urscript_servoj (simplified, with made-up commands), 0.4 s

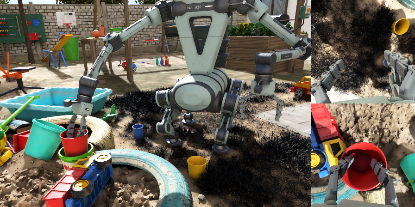R joints 56 38 -81 51 57 -45 46, 720 -392 246, 40 -14 -90, -34 -94 0, 68. L joints 4 52 -23 113 49 -90 32, 406 320 301, 0 0 -100, 0 -100 0, 116. Torso joints 17. Camera 1392 288 659, -87 -39 -29, -39 92 -4
right: servoj([0.9859, 0.6553, -1.4098, 0.8867, 0.9886, -0.7811, 0.7957])
right: rq_move(105)
left: servoj([0.0612, 0.9160, -0.4055, 1.9737, 0.8506, -1.5734, 0.5613])
left: rq_move(0)
set_torso([0.017])

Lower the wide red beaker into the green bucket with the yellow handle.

right: servoj([0.9069, 0.4909, -1.3806, 0.5846, 1.0130, -0.6203, 0.6801])
right: rq_move(104)
